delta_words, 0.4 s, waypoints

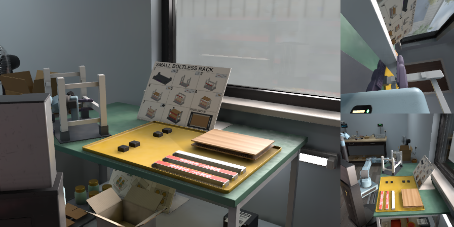R -353 375 1608, 97 -1 23, -1 -100 0, 25. Base. Camera 492, 0 26 97, 100 0 0

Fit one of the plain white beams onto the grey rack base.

R down 10 away 1 close 10 B500500500
